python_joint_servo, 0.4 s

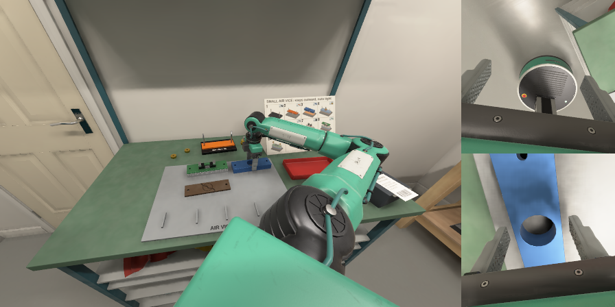R joints 109 111 -105 116 -95 96 -39, 320 -619 40, -1 0 -100, -70 72 1, 73. L joints 127 27 -113 69 122 -98 37, 671 208 326, 0 0 -100, 0 -100 0, 110. Torso joints 562. Base. Head -58 36. Camera 100 -76 509, 43 -69 -59, -85 -53 0
right.servo_j([1.896, 1.946, -1.824, 2.020, -1.654, 1.674, -0.683])
right.gripper.move(0.073)
left.servo_j([2.218, 0.474, -1.978, 1.201, 2.127, -1.706, 0.647])
left.gripper.move(0.110)
torso.move(0.562)
base.move(0.000, 0.000, 0.000)
head.move(-1.013, 0.623)

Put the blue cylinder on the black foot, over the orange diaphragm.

right.servo_j([1.880, 1.947, -1.848, 2.021, -1.668, 1.633, -0.683])
